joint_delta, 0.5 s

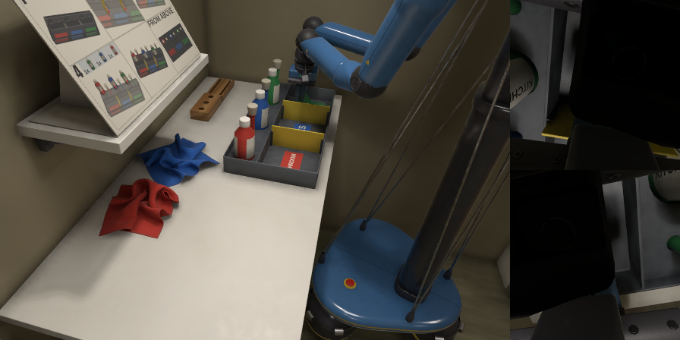R joints -9 12 86 6 -97 -100, 507 -127 70, 0 11 -99, 94 33 3, 9. L joints -32 14 83 2 -91 -39, 475 -38 70, 6 -9 -99, -94 -33 -3, 7. Torso joints 767. Base. Camera -67 1095 704, 43 -66 -62, -83 -56 3

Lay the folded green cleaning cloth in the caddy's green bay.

R501494492506536495499 L496496489479528502499 B500500500
